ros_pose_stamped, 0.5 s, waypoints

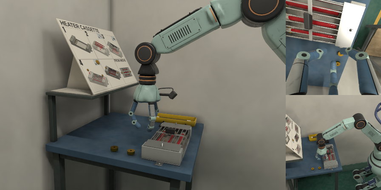R 520 59 100, -1 -1 -100, 23 97 -1, 40, tips 0 -28 147, 24 14 147, -24 14 146. Base. Camera 215 718 345, 43 -88 -18, -90 -44 3
pose: {position: {x: 0.5197, y: 0.0588, z: 0.1005}, orientation: {x: -0.116, y: -0.993, z: 0.003, w: 0.004}}
gripper: {position: 0.0397}
thumb: {thumb_x: 0.0000, thumb_y: -0.0281, thumb_z: 0.1467}
index: {index_x: 0.0239, index_y: 0.0140, index_z: 0.1466}
middle: {middle_x: -0.0240, middle_y: 0.0138, middle_z: 0.1464}
base: {forward: 0.0000, left: 0.0000, turn_left: 0.000}

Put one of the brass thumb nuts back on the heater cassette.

pose: {position: {x: 0.5560, y: 0.1065, z: 0.0583}, orientation: {x: -0.204, y: -0.979, z: -0.001, w: 0.002}}
gripper: {position: 0.0424}
thumb: {thumb_x: 0.0000, thumb_y: -0.0292, thumb_z: 0.1467}
index: {index_x: 0.0250, index_y: 0.0145, index_z: 0.1466}
middle: {middle_x: -0.0254, middle_y: 0.0147, middle_z: 0.1464}
base: {forward: -0.0002, left: 0.0000, turn_left: 0.000}
